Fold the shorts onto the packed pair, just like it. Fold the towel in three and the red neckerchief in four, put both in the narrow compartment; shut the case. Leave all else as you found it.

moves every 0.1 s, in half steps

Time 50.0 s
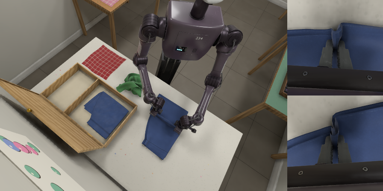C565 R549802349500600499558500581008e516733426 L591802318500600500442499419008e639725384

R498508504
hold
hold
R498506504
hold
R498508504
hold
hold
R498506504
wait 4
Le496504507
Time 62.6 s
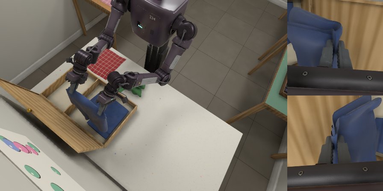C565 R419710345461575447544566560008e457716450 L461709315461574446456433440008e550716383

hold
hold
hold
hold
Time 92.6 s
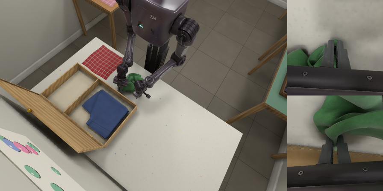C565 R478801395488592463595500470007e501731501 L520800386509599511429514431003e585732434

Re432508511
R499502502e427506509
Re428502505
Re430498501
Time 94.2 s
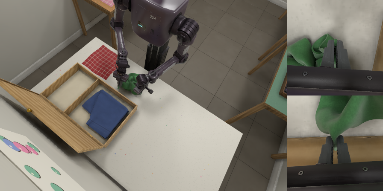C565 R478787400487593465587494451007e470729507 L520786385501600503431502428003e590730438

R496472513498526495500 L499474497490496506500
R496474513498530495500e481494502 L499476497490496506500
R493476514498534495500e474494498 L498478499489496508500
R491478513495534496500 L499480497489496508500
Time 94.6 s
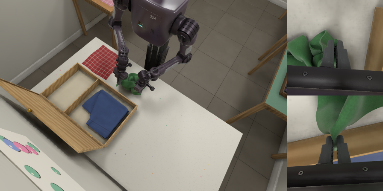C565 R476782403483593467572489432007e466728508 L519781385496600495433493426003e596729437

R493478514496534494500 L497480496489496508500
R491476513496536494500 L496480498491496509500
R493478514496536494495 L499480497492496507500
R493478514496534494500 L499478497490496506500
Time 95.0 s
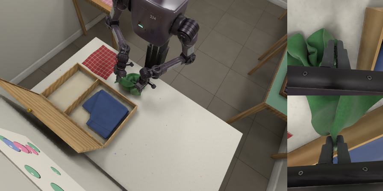C565 R474778405480593469554484417007e461726507 L519777384491599489435486425003e602728434

R494478513495534493500 L499478497490496506500
R493476510493532492500 L499478497492498507500
R492474512494530490500 L498476499494498508500
R492472512494530490500 L498474499492496507500
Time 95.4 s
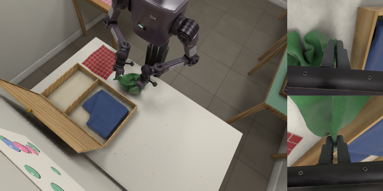C565 R472772408478593470527476407006e457725507 L518771383486597482438477425003e607726430

R494474513493532492500 L497474496493496505500
R495474511493530492500 L497474496493498505500
R493474510493530492500 L497474496495498506500
R495474511491530491500 L499474497495498506500
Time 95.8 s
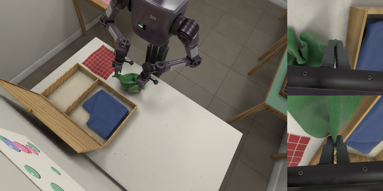C565 R471767410477593470506471405005e451723505 L518766382483596477441471425003e611725426

R495474511491530491500 L498474499493498505500
R495474511491532491500 L499474497493498505500
R493472510493532492500 L497472496493498505500
R494472508491530491500 L497472496493496505500
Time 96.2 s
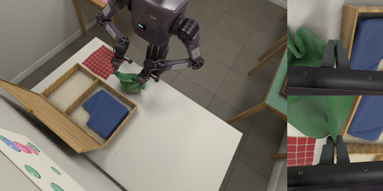C565 R469760412476592469479464409005e445719504 L517760381479593471443464426003e614723421

R494474508491530491500 L498472495495496506500
R495472511491530491500 L499472497495498506500e507496486
R495472511489530490500 L498472499496498505500e506494478
R496474509488526492500 L497474496496498505500e503496481
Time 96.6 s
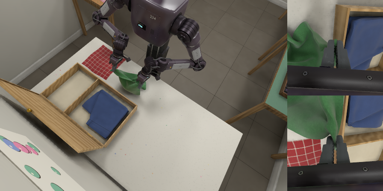C565 R468754414476591467456460419005e439716503 L516754380476592468446460426003e616722417

R496478507492524494500 L497478496496498505500
R496484505495518496500 L501484498496500503500
R499490502495510496500 L500488500497500501500
hold
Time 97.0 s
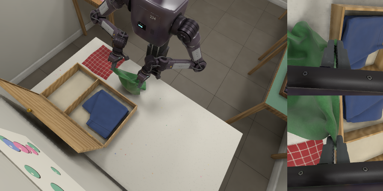C565 R467751414476591466447459426005e436713503 L516751380475591466447458426003e616722415

L502498501
hold
R501498503500502500500
hold
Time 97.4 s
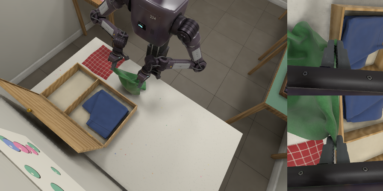C565 R467751415475591467446459427005e436713503 L516751380475591466447458426003e616722415

hold
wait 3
B500501500
B499506500
B496514500
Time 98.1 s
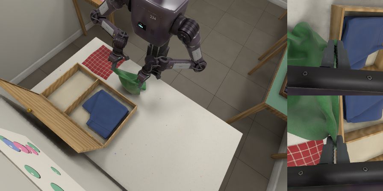C565 R468751414476591467446459427005e437713502 L517751379475591466447458426003e617722415

B494524500
B493533500
B491540500
B489546500
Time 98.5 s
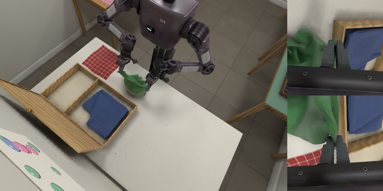C565 R483751408475591467446459426005e450713496 L532751373475591466447458426003e630721410

B488552500
B487557500
B486560500
B486561500
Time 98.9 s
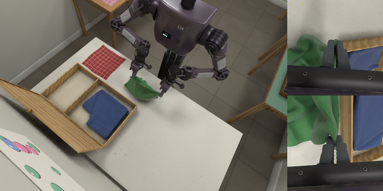C565 R508751398476591467446459427005e474713487 L556751362475591466447458426003e653722399

B485562500
B485561500
B486558500
B488555500
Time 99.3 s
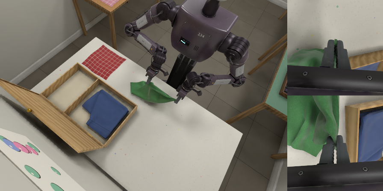C565 R534751387475591467446459426005e499713476 L582751352475591466447458426003e679722389

B489550500
R497500501 B490544500
B491537500
B493530500
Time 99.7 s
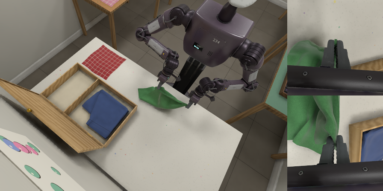C565 R551751379475591467446459426005e519713468 L600751344475591466447458426003e698722380

B495522500
B497512500
hold
hold
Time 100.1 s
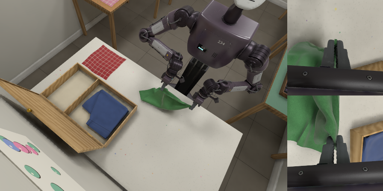C565 R556751377475591467446459426005e525713466 L604751342475591466447458426003e704722378

hold
hold
hold
hold
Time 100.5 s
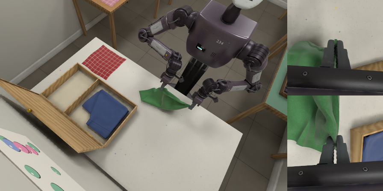C565 R555751377475591467446459426005e524713466 L604751342475591466447458426003e704722378

hold
hold
hold
hold
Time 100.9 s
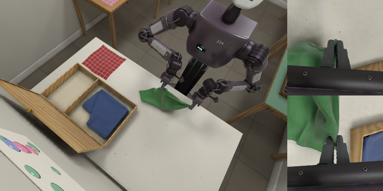C565 R555751377475591467446459426005e524713466 L604751343475591466447458426003e704722378

hold
hold
hold
hold
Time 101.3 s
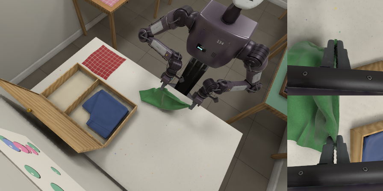C565 R555751377475591467446459426005e524713466 L604751342475591466447458426003e704722378

hold
hold
Le501498489
Le505494476
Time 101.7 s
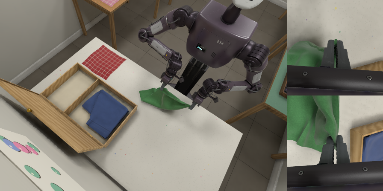C565 R555751377475591467446459427005e524713466 L604751343475591466447458426003e704722377

Le506490465
Le505488462
Le502488463
Le500490464
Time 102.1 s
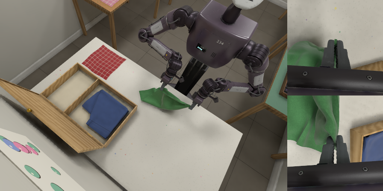C565 R555751377475591467446459426005e524713466 L604751342475591466447458426003e706719370

Le497492465
R500494500 L500494500e494494475
R498486499497500501500 L497488496e492500489
R495472496496500503500 L495476491496500503500
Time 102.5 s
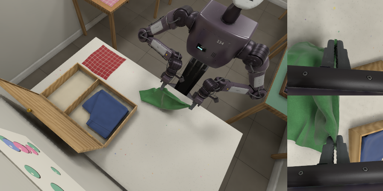C565 R555749377475591466447458427005e524713465 L603749342475591466447458427003e705718364

R493460492496502505500 L493462488494500504500
R489448486494502504500 L491450482494500504500
R486442482494500504500 L488442479494500504500
R487444485494500504500 L488446483493500505500
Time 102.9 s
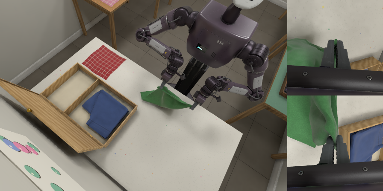C565 R552738373472588462448453429005e520710462 L601738337472588462448453429003e701719362

R490456488493500505500 L491454487493500505500e479498465
R492462489493500505500 L492460489494500504500e476476421
R490462488494502504500 L493460488496500505500e467446381
R490460488494502504500 L492460485496500505500e459428375
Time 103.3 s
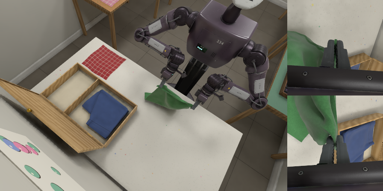C565 R549729371469586458449448431005e518708458 L599729334469586458450448431004e696714345

R490458488494500504500 L494462486494500504500e456428396
R490458488493500505500 L494458486494500504500e456428414
R490454488493500505500 L491454487493500505500e453422423
R488450488493500505500 L491450487493500505500e456422436
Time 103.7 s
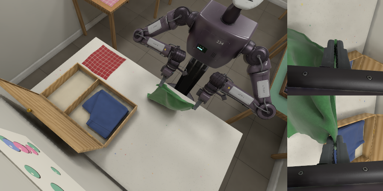C565 R547721368467583455451444433005e516706454 L597721331467583455451444433004e686696324

R486448487492500507500e477470464 L490446484492500507500e458420446
R486440484489500508500e459440451 L488440483490500506500e460414454
R485436481489500508500e463440453 L486436480488500507500e470436470
R484438483489502508500e479460465 L484436479488500507500e491490496
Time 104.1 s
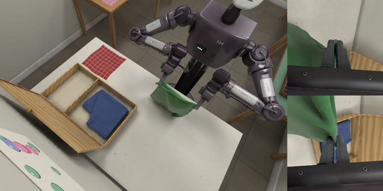C565 R544708364463578449454437437005e509696445 L594708327463578449454437437004e679679315

R484438483487502509500e491478478 L486436480488500510500e505532513
R485436481487500509500e500496482 L487436480488500510500e504550520
R484438479488500510500e512516484 L486436478487498509500e497552521
R481440475488500510500e518526482 L485438472487498509500e488544516
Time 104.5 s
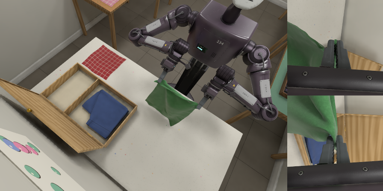C565 R540692358457570442459428444005e509695441 L590693321458570442459428443004e679688318

R477442473487500509500e513516478 L481442471487500509500e480530513
R475444470488502507500e506502474 L479444470488500510500e474514503
R473446469489502508500e505494471 L478444467489500508500
R474448467489500508500e505492471 L476446463489500508500
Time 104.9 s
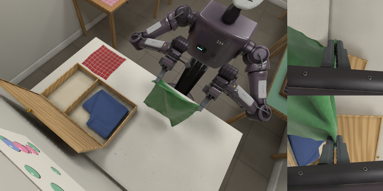C565 R534680351454562437463422450005e511696435 L585680313454563437463422449004e674692319

R472450466489500508500 L473450464489500508500
R471452464489500508500 L474452463488500507500
R469454463489500508500 L473452460488498507500
R470456461491502509500 L471454459489498508500
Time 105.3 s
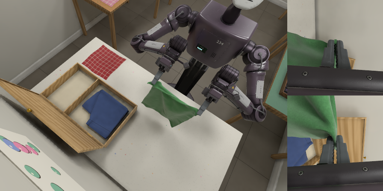C565 R527670342451556433467417455005e512695429 L579670304451555433467417455004e666691318

R469460463492502507500 L472458462490500506500
R472464466492500507500 L475466465493500505500
R481474475493500505500 L482474473493500505500e471502504
R487482485 L490482484
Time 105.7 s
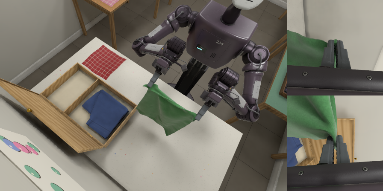C565 R522664334449551430470414459005e515695422 L573664297449551431470414459004e659692319

R494490495 L496488494
hold
hold
hold
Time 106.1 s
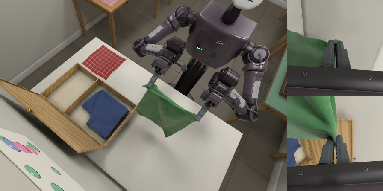C565 R521663334449550430470414459005e516695421 L573663296449550430470414459004e658692319

hold
hold
hold
hold
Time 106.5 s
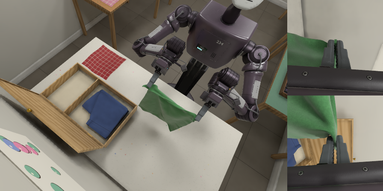C565 R521663334449550430470414459005e516695421 L573663296449551430470414459004e658692319

hold
hold
hold
hold
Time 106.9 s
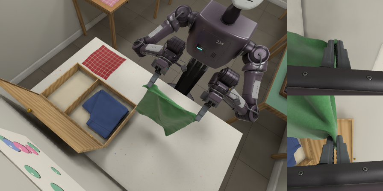C565 R521663334449550430470414459005e516695421 L573663296449550430470414459004e658692319

hold
hold
hold
hold
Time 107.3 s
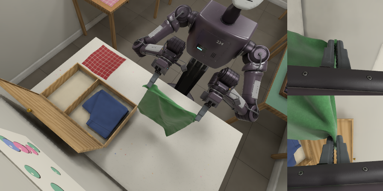C565 R521663334449550430470414459005e516695421 L573663296449551430470414459004e658692319

hold
hold
hold
hold
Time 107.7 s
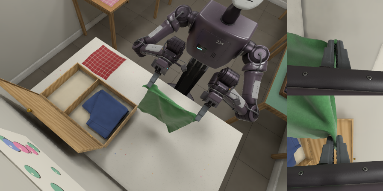C565 R521663334449550430470414459005e516695421 L573663296449551430470414459004e658692319

hold
hold
hold
hold
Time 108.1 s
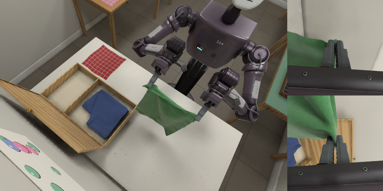C565 R521663334449550430470414459005e516695421 L573663296449551430470414459004e658692319

hold
hold
hold
hold
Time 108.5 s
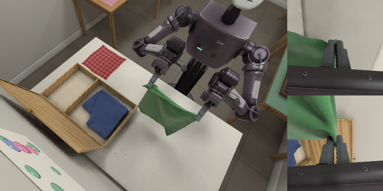C565 R521663334449550430470414459005e516695421 L573663296449551430470414459004e658692319

hold
hold
hold
hold
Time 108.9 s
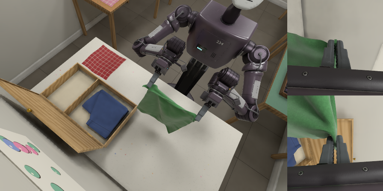C565 R521663334449550430470414459005e516695421 L573663296449551430470414459004e658692319

hold
hold
hold
hold
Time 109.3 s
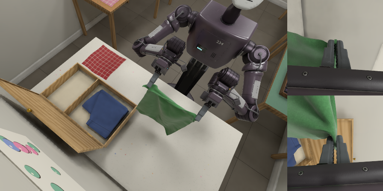C565 R521663334449550430470414459005e516695421 L573663296449551430470414459004e658692319

hold
hold
hold
hold
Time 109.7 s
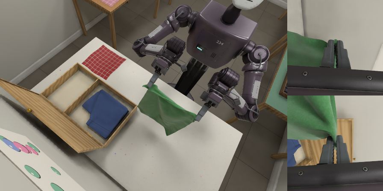C565 R521663334449550430470414459005e516695421 L573663296449551430470414459004e658692319

hold
hold
hold
hold
